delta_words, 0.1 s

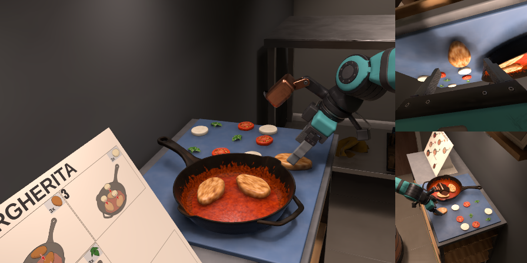R 202 455 795, -52 82 22, -40 0 -92, 97. Camera 518, -4 44 90, 100 8 0

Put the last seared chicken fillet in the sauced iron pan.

R down 7 away 1 cw 3
